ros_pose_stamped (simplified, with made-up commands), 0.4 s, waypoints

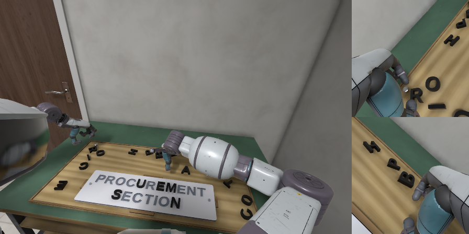R 695 -195 58, -1 0 -100, 99 13 -1, 26, tips 24 25 134, 25 91 135, 9 54 93. L 802 286 115, 0 0 -100, -83 56 0, 23, tips 24 -28 134, 25 -88 135, 9 -54 93. Base. Camera 28 -204 689, 89 -4 -46, -2 -100 5
right_pose: {position: {x: 0.6947, y: -0.1954, z: 0.0577}, orientation: {x: -0.660, y: -0.751, z: 0.004, w: 0.003}}
right_gripper: {position: 0.0265}
right_thumb: {thumb_x: 0.0245, thumb_y: 0.0254, thumb_z: 0.1336}
right_index: {index_x: 0.0246, index_y: 0.0906, index_z: 0.1353}
right_middle: {middle_x: 0.0086, middle_y: 0.0540, middle_z: 0.0927}
left_pose: {position: {x: 0.8022, y: 0.2864, z: 0.1153}, orientation: {x: -0.472, y: 0.882, z: 0.002, w: 0.000}}
left_gripper: {position: 0.0228}
left_thumb: {thumb_x: 0.0240, thumb_y: -0.0279, thumb_z: 0.1337}
left_index: {index_x: 0.0250, index_y: -0.0878, index_z: 0.1350}
left_middle: {middle_x: 0.0085, middle_y: -0.0543, middle_z: 0.0926}
base: {forward: 0.0000, left: 0.0000, turn_left: 0.000}

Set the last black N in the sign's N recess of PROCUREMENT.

right_pose: {position: {x: 0.8127, y: -0.2222, z: 0.0470}, orientation: {x: -0.565, y: -0.825, z: -0.002, w: -0.002}}
right_gripper: {position: 0.0259}
right_index: {index_x: 0.0245, index_y: 0.0908, index_z: 0.1353}
right_middle: {middle_x: 0.0086, middle_y: 0.0541, middle_z: 0.0928}
left_pose: {position: {x: 0.8023, y: 0.2865, z: 0.1158}, orientation: {x: -0.472, y: 0.882, z: 0.001, w: 0.000}}
left_gripper: {position: 0.0230}
left_thumb: {thumb_x: 0.0242, thumb_y: -0.0272, thumb_z: 0.1337}
left_index: {index_x: 0.0249, index_y: -0.0878, index_z: 0.1349}
left_middle: {middle_x: 0.0085, middle_y: -0.0548, middle_z: 0.0923}
base: {forward: -0.0001, left: -0.0001, turn_left: 0.000}
